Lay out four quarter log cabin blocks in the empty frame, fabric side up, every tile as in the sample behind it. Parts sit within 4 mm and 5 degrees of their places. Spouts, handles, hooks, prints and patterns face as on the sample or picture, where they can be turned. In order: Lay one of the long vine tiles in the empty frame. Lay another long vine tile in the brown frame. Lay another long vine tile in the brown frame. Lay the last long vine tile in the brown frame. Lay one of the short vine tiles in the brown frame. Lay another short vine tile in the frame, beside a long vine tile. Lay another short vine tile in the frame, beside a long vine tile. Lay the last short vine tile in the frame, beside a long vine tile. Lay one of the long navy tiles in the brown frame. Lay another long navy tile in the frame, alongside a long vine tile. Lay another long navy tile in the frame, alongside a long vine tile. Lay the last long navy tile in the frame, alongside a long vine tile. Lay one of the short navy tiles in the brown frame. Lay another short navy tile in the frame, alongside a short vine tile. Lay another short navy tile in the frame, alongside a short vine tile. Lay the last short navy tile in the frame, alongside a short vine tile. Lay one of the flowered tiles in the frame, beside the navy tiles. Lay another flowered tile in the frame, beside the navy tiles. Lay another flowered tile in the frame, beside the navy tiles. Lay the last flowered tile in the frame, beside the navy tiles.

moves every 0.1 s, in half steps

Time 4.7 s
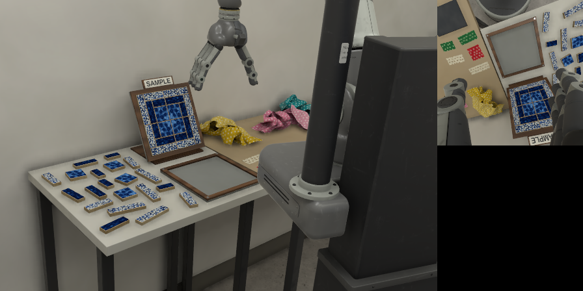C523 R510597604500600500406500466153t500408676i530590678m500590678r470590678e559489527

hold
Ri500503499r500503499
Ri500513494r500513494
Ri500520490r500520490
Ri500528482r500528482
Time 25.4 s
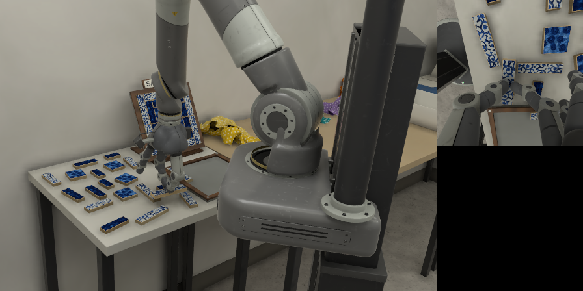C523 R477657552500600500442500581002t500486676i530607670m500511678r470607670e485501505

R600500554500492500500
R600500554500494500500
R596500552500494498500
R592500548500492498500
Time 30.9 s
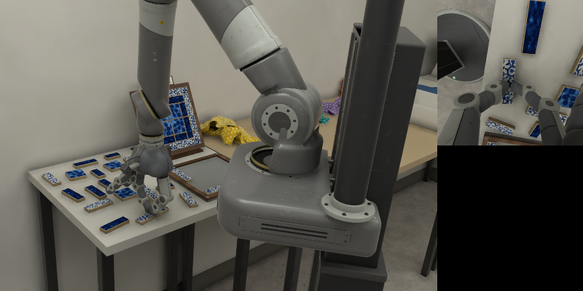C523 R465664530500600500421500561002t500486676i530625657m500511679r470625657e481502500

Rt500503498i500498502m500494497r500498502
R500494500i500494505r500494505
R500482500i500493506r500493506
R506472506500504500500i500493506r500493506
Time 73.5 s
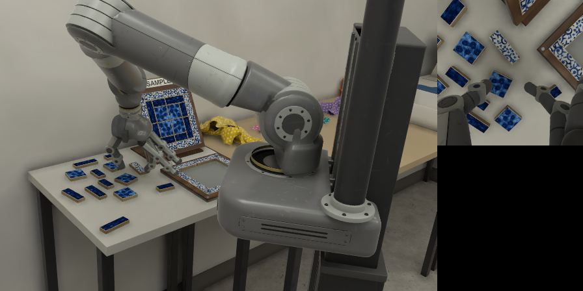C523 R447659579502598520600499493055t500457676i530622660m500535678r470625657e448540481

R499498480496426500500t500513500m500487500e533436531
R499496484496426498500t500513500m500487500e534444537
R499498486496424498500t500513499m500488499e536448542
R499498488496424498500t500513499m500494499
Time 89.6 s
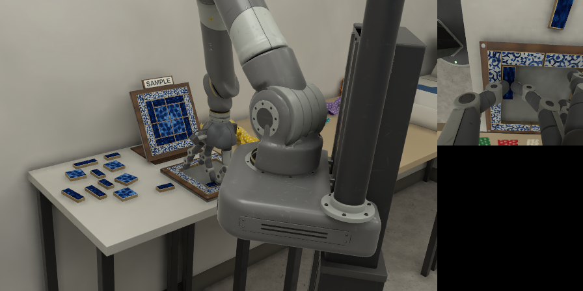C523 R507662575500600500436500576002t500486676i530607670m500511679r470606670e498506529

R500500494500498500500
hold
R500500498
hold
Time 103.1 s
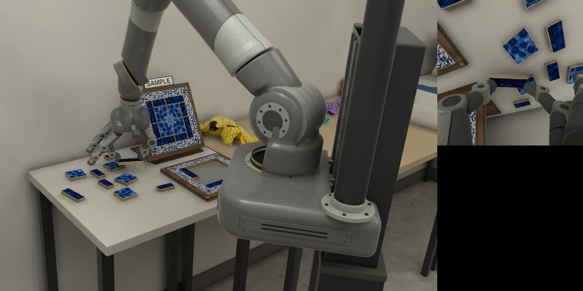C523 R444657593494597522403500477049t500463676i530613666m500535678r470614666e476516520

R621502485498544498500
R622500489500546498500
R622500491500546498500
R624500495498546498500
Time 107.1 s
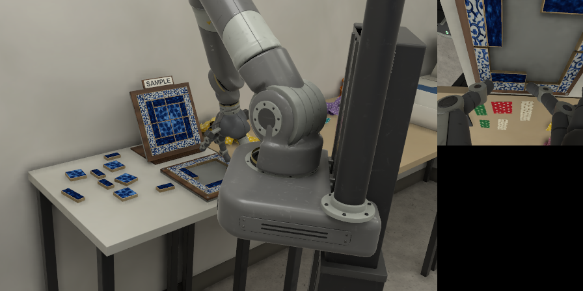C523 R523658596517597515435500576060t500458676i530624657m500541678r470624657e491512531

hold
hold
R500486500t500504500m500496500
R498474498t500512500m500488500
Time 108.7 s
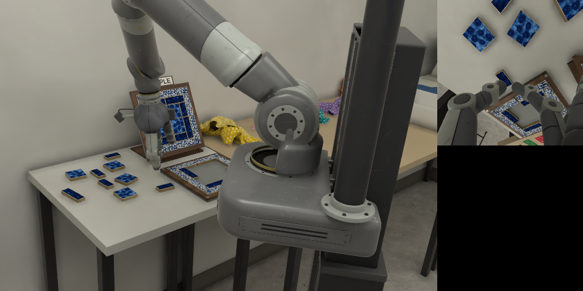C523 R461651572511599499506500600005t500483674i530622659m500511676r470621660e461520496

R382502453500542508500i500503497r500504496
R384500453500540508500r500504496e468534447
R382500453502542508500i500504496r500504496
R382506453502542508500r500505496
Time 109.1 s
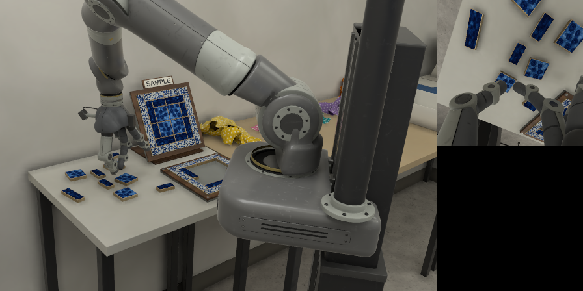C523 R434651561505600498539500592011t500482676i530622659m500516678r470621660e454528483

R388530455502540508500
R400552460502536506500i500504496r500504497
R427552469502526506500r500501499
R457540482502514504500
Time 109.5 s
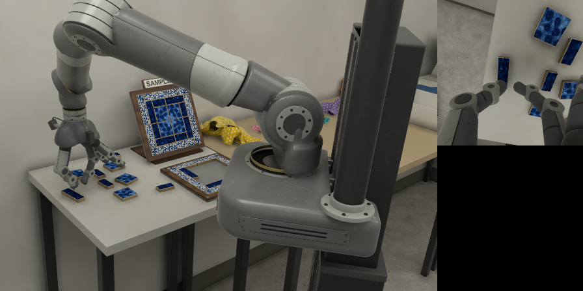C523 R412660552501600499562500579012t500481676i530622659m500517678r470626656e447540476

R482528495502506504500r500499501
R494520500502502502500r500501499
R502512500
R502504500r500501499
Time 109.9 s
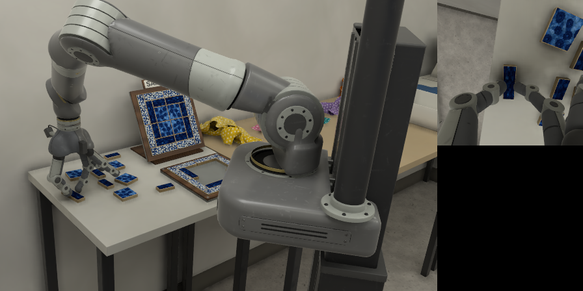C523 R410665551501600500564500577012t500481676i530622659m500517678r470624658e446544475

hold
hold
Rt500505500i500503497m500496500
hold
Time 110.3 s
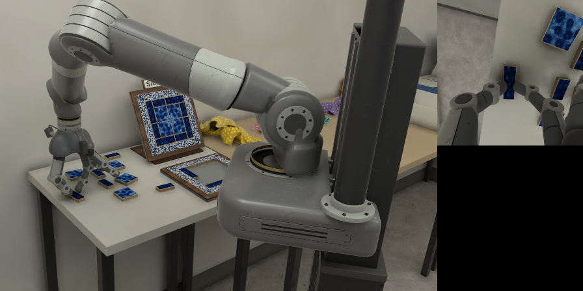C523 R410665551500600500564500577010t500483676i530622660m500515678r470623658e446544475

Rt500505500m500496500
Rt500505500m500495500
Rt500505500m500495500
Rt500505500m500499500
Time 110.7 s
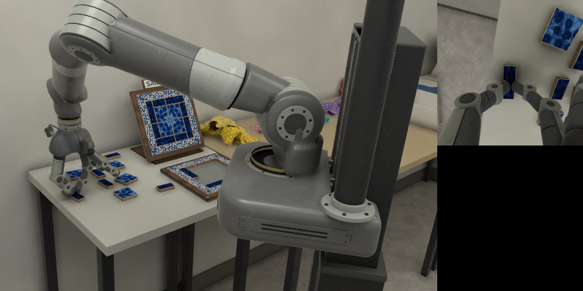C523 R410664551500600500564500577002t500487676i530621660m500513679r470623658e446544475

Rt500502499i500503498m500496498r500501499
Rt500503498i500499501m500494497r500497502
R500496500i500496503r500495504
R500482500i500494505r500495504
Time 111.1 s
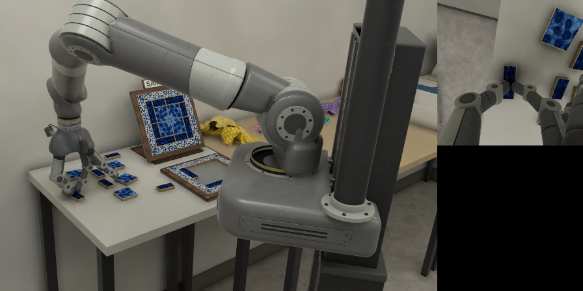C523 R410663551500600500564500577002t500487676i530619662m500513678r470616664e446544475

R508472506500504500500i500495504r500498502
R521472513500512500500i500494504
R543476528500524500500
R570484545500538500500i500496503r500499500e505490514
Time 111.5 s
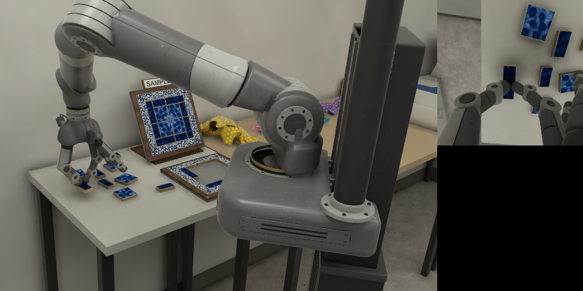C523 R415658554500600500571500570002t500487676i530613666m500513678r470615665e448539475

R589492556500546500500i500494504r500499500e501498524
R597498562500550500500r500498501e499502534
R599500564500552500500i500497502r500495503e500506540
R599500562500554500500i500498501r500493504
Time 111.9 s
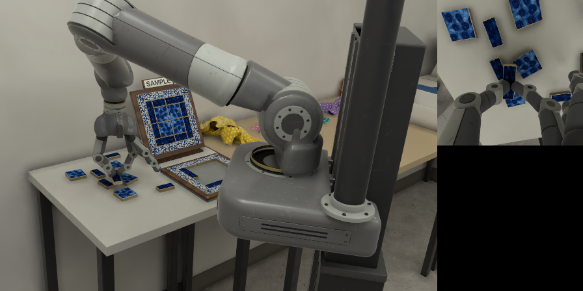C523 R438657570499600500594501533002t500487676i530608669m500513678r470611667e448540482

R597500562500554500500
R597500564500552498500
R597500562500552498500
R599500562500552500500
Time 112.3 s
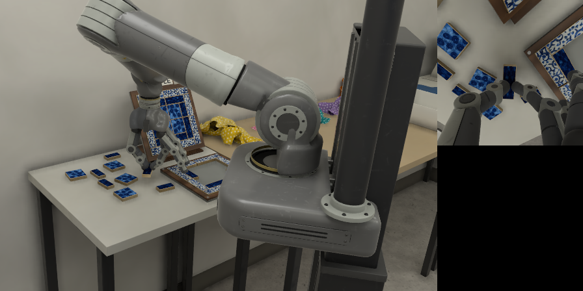C523 R460657583500600500600500492002t500487676i530607670m500513678r470607670e449542495

R599500562500552500500
R599500562500552498500
R599500564502552498500e513532567
R597500562502552500500
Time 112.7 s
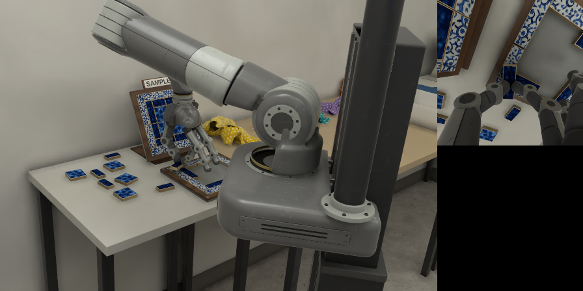C523 R483657598500600500588500453002t500487676i530607670m500513678r470607670e452547511

R595500560502552500500
R591500558500548500500
R572500547500538500500
R547500530500526500500
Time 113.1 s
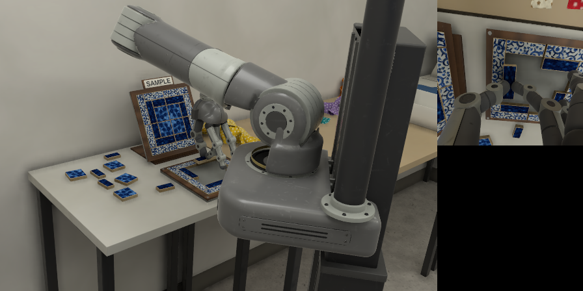C523 R500657609500600499568500426002t500487676i530607670m500513678r470607670e458552526

R525500515502514498500
R510500504
hold
R500498500500500500500
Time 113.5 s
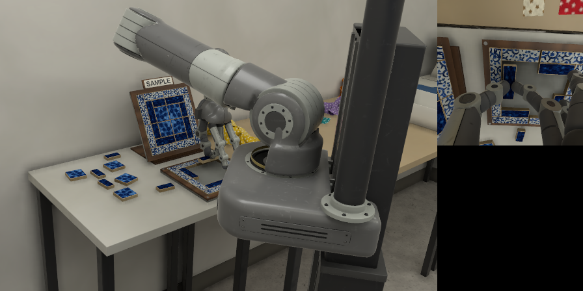C523 R503657610500600500565500424002t500487676i530607670m500513678r470607670e459554528

hold
hold
R498508500
R498516502
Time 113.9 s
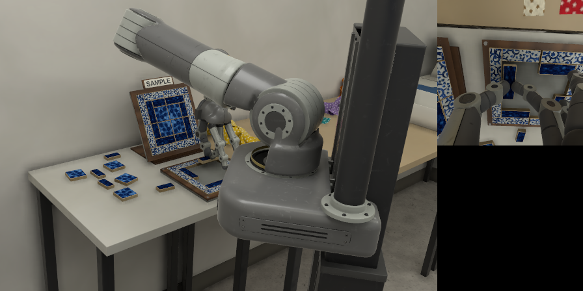C523 R503658610500600500565500424002t500487676i530607670m500513678r470607670e459554529

R500522502500498502500
R500522502
R502512506500500500500
R500502510
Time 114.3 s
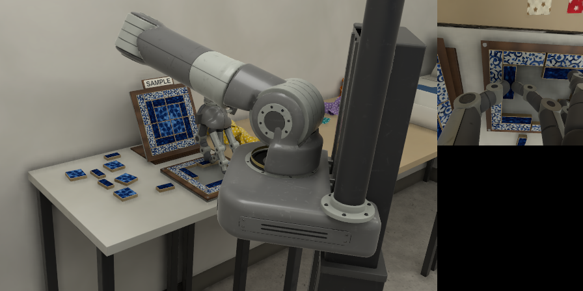C523 R502662612500600500565500424002t500487676i530607670m500513678r470607670e460556530

R500500506
R500500502
hold
hold
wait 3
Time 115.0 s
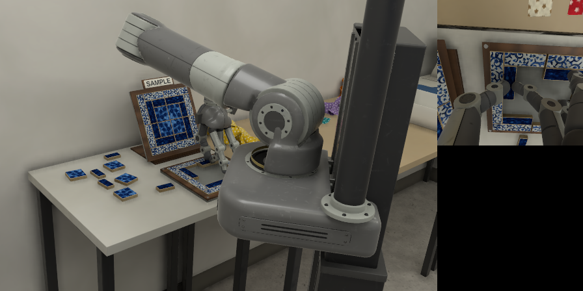C523 R503662612500600500565500424002t500488676i530607670m500513678r470607670e460557531

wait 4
Ri500499500r500500501
Rt500501499i500502499m500495498r500502499
Rt500497500i500510493m500499499r500510494
Rt500494500i500517488m500503499r500515489
Rt500493501i500515489m500504500r500515488
Ri500510492m500504500
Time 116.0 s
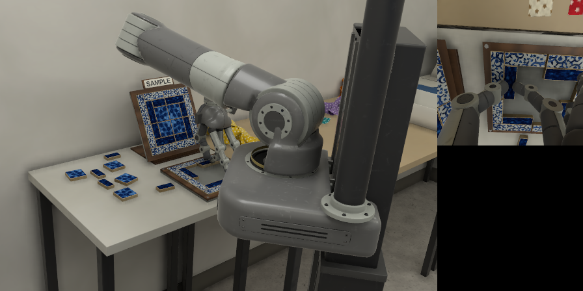C523 R502662612500600500565500424008t500484676i530621660m500515678r470620661e460557531

Rt500497500
R500490500m500501500
R500478500i500502498
R492472492500494500500
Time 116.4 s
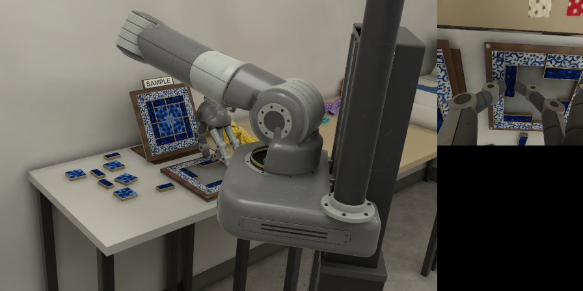C523 R502660612500600500565500424014t500481676i530623659m500517678r470624657e460555530

R477474485500484500500e487482473
R449478470500468500500
R418486456500450500500
R404492446500438498500
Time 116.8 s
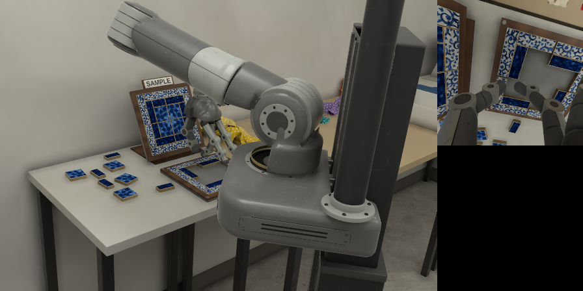C523 R494655607499600500578501438014t500481676i530623659m500517678r470624657e456549521

R397498442500434498500
R397500442498434500500
R397500440498434500500
R399500442500434500500
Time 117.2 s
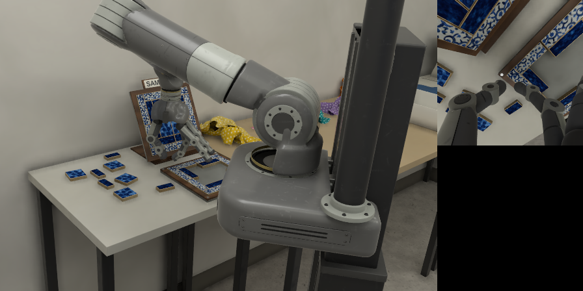C523 R468655593500600500600500490014t500481676i530623659m500517678r470624657e452542506

R397500442500434500500
R397500442498434502500e494484448
R397500442498434502500
R401502444500438500500
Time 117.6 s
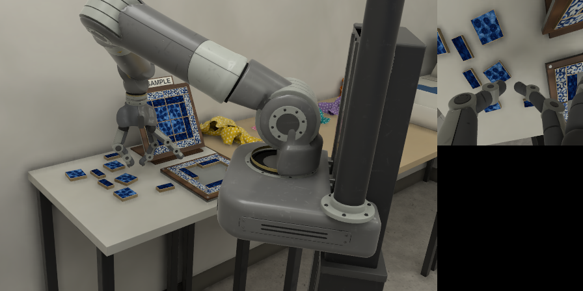C523 R445655580500600500591500542014t500481676i530623659m500517678r470624657e450538494

R408504448500440500500
R428506459498454500500
R455506476500472500500
R477506487500486502500
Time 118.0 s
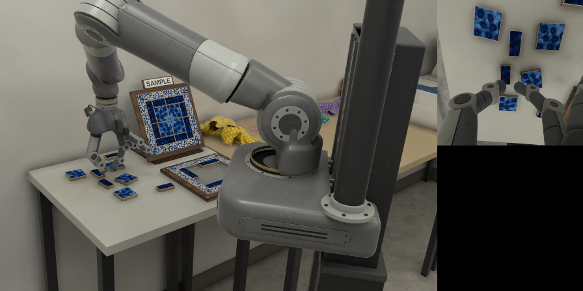C523 R429656571501600500570499571014t500481676i530623659m500517678r470624657e450537488

R494502496500496502500
hold
hold
R500516500
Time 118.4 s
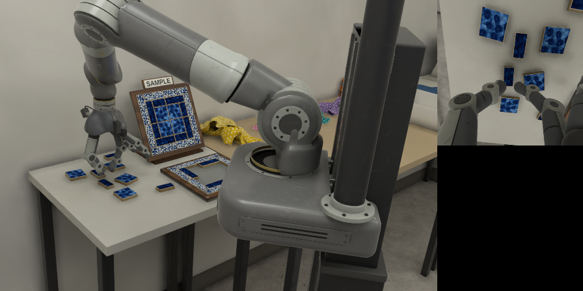C523 R428656570500600500569500572014t500481676i530623659m500517678r470624657e450537488

R500530500
R498532500500498500500
R498526500
R502518500
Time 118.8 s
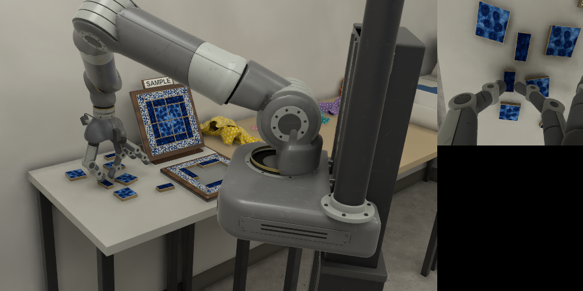C523 R428663570500600500568500573014t500481676i530623659m500517678r470624657e448541489

R502512500
R500506500
hold
hold
Rt500504500i500502498m500496500
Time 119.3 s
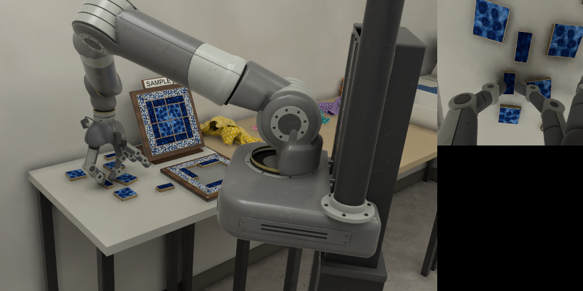C523 R428664570500600500568500573014t500481676i530623659m500517678r470624657e448542490

Rt500505500m500495500
hold
Rt500505500m500495500
Rt500505500m500495500
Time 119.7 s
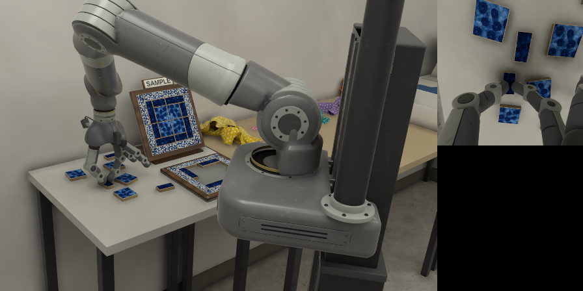C523 R428664570500600500568500573003t500486676i530622660m500512678r470624657e448541490

Rt500505500m500495500
Rt500501500m500498499
Rt500503498i500501499m500494497r500498502
R500500500i500497502r500495504
R500488500i500496503r500494505
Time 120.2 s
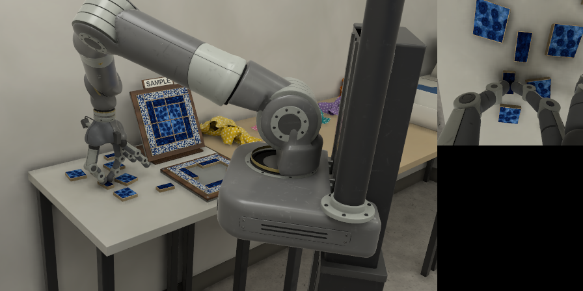C523 R428664570500600500568500573002t500486676i530620661m500511678r470623658e448541490

R504476500i500496503r500493506
R518470503500494500500r500494505
R538474506500482500500i500501499r500493505
R573480515500466500500r500492505e525456521
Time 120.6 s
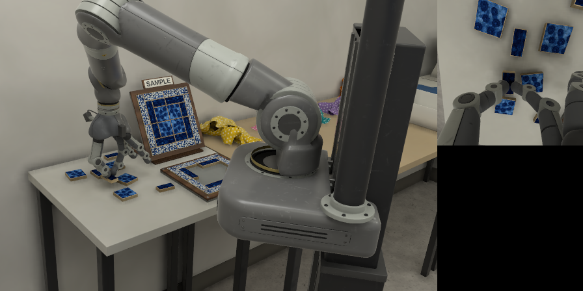C523 R433659571500600500564500577002t500486676i530612667m500511678r470615664e451536490

R605488519498452500500r500493505e536446538
R621494521498444500500e544442552
R625498523500442500500r500496503
R625500521500442498500
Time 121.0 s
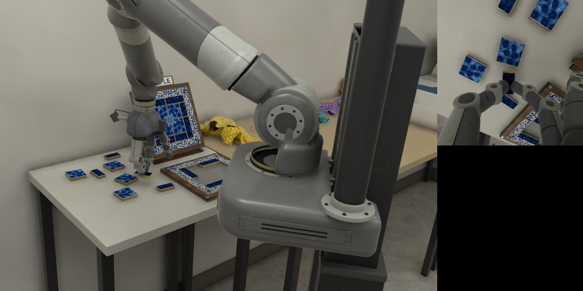C523 R455657575499600500533500595002t500486676i530611668m500511678r470609669e461523501

R625500521500442498500
R625498521500442498500
R627498522500442498500
R627500522500442500500
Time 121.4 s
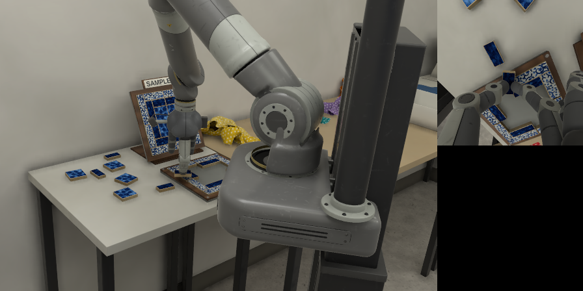C523 R486657580500600500482500598002t500486676i530610669m500511678r470607670e476513516

R625500521500444500500e577478561
R619500519500446498500e572484553
R607500517500450498500e570486549
R579500515500464500500
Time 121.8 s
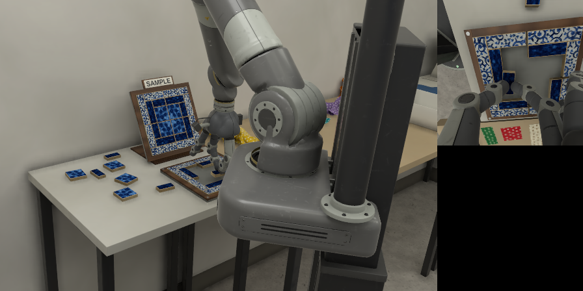C523 R510657584500600500447500585002t500486676i530610669m500511678r470607670e494509529

R548502508500478500500
R520500503500490498500
hold
hold
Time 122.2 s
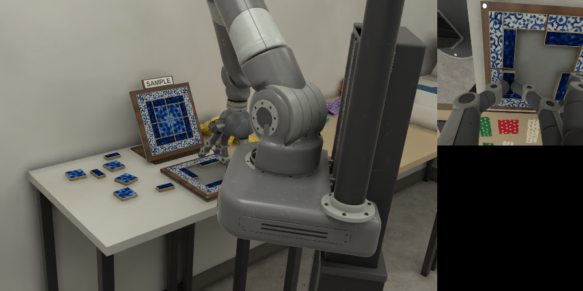C523 R519657586500600500435500576002t500486676i530610669m500511678r470607670e499508532

hold
R500504502
R500510502
R500516502
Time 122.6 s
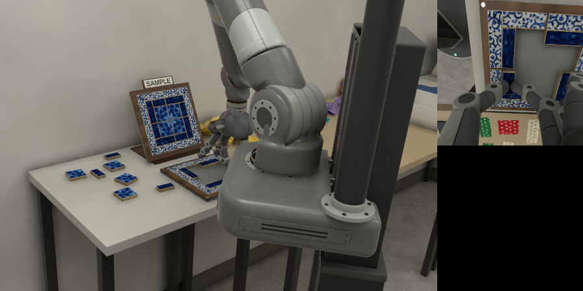C523 R519658586500600500436500576002t500486676i530610669m500511678r470607670e498509533

R502518500
R500516498
R500512498
R504506500
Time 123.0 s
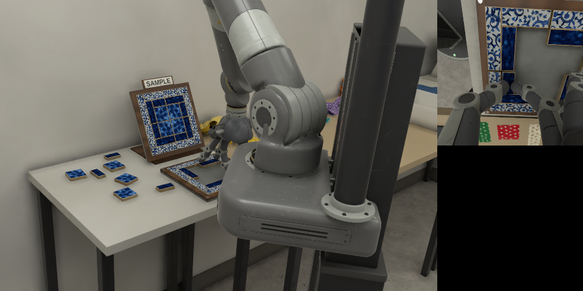C523 R519662586500600500436500577002t500486676i530610669m500511678r470607670e498511535

R508502500
hold
R504500498
hold
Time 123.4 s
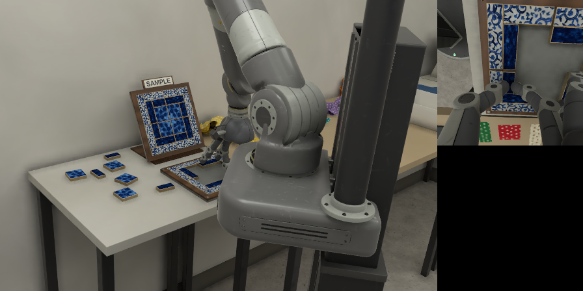C523 R520662586500600500436500576002t500486676i530610669m500512678r470607670e499511536

R500500500
Ri500505496
Rt500501499i500508494m500497498r500504497
Rt500497500m500501499r500512491
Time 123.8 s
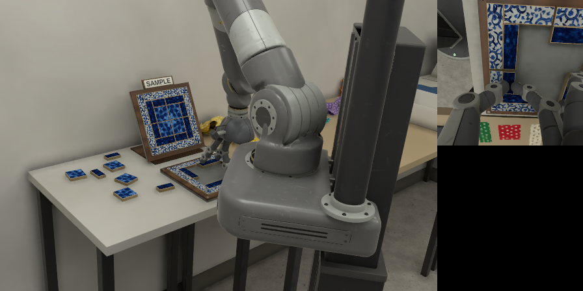C523 R520662586500600500436500577002t500486676i530613667m500512678r470608669e499511536

Rt500495500m500505500r500516489
Rt500495500i500510491m500506500r500514489
hold
Ri500508493m500502500
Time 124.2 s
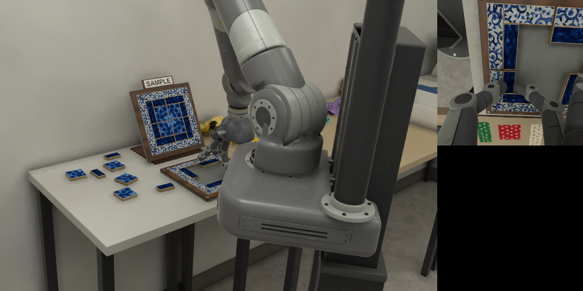C523 R520662586500600500436500577012t500482676i530619662m500517678r470623658e499511536

Ri500505496
R500498500i500505496
R500486500r500501500
R498474498
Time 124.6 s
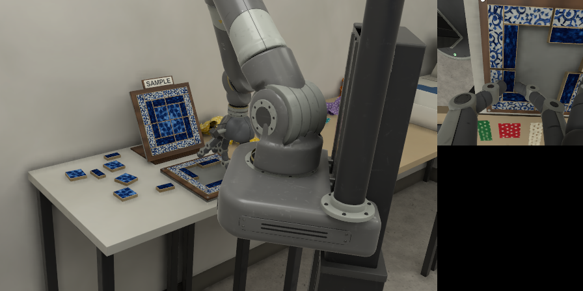C523 R520660586500600500436500576013t500481676i530623658m500517678r470625656e499510535

R488470495
R470474489500502500500i500502498
R441482483500504500500
R417488474500504500500
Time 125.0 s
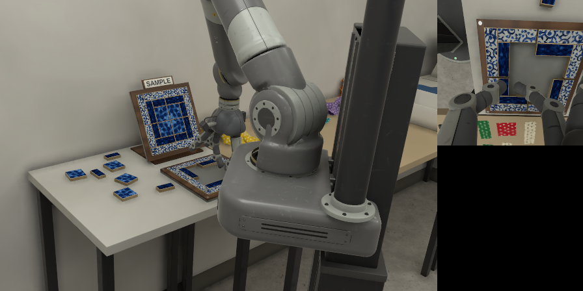C523 R511655583500600500437500578013t500481676i530623659m500517678r470625657e496506528

R403496468500504498500
R398500466500506498500
R398500466500506500500e446508450
R401502468500506502500e450512452
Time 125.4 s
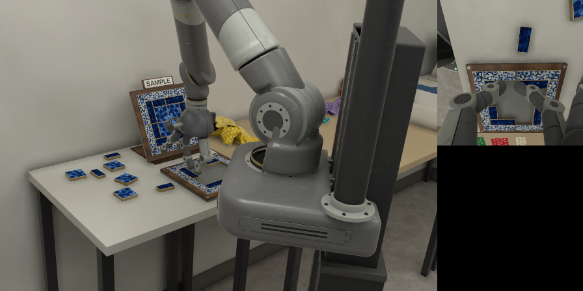C523 R488655576501600500441500580013t500481676i530623659m500517678r470625657e484507517

R405514468500506502500
R415526472500504500500
R437532481498502500500
R461534488498502502500
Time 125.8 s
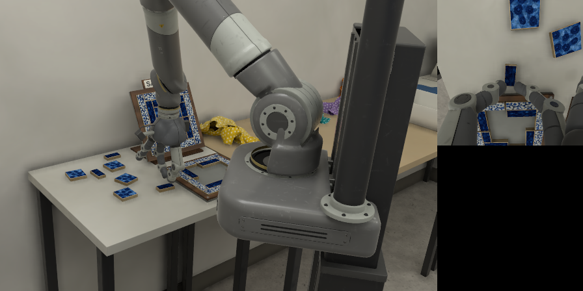C523 R472661570501600500443501582013t500481676i530623659m500517678r470625657e474512510

R484528495500502502500
R498520500
R500510500
hold
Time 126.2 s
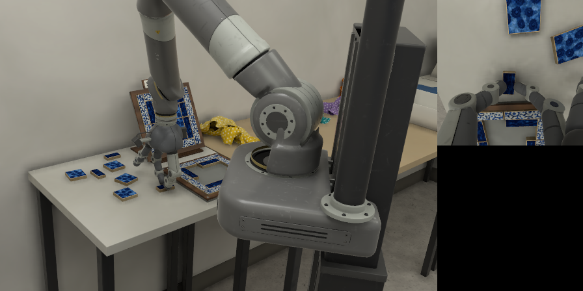C523 R470665570501600500444500583013t500481676i530623659m500517678r470625657e472515512

R500500500
hold
Rt500503500i500502498m500496500
Rt500504500
Rm500496500
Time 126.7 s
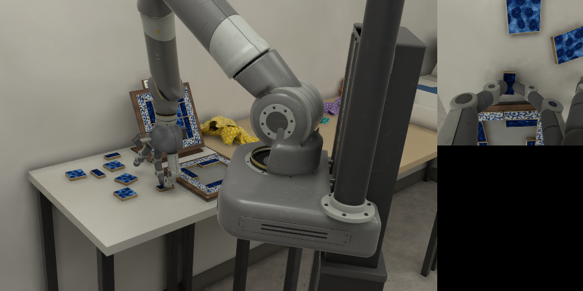C523 R470665570500600500444500583008t500483676i530622659m500515678r470625657e472515512

Rt500504500m500495500
Rt500504500m500495500
Rt500504500m500495500
Rt500504500m500495500
Rt500502499i500502498m500496498r500499501
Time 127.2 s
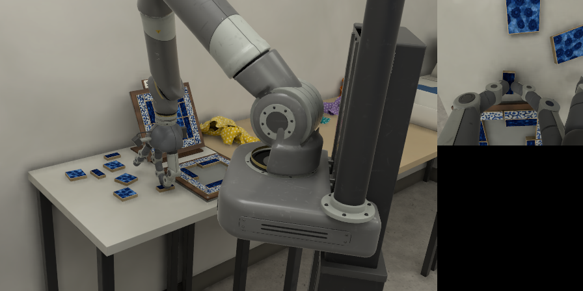C523 R470664570500600500444500583002t500486676i530622660m500511679r470625657e472515512

R500500500t500503498i500499501m500494497r500496504
R500490500i500496503r500493506
R502476500500498500500i500496504r500493506
R506470500500490500500i500496503r500494505
